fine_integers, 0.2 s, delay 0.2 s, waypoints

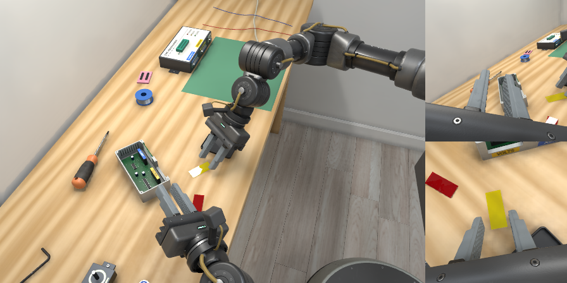R 619 -118 27, 40 44 -80, 74 -67 0, 36. L 634 104 195, 70 -71 -2, -63 -61 -48, 20. Camera 458 441 747, 17 -64 -75, -97 -24 -1
61935,-11809,2742,-25225,-11222,-8381,3554,63425,10436,19498,16849,-12722,20415,2030

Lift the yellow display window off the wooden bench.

62127,-11770,1542,-25141,-11241,-8447,3554,63487,10445,19513,16877,-12678,20387,2030
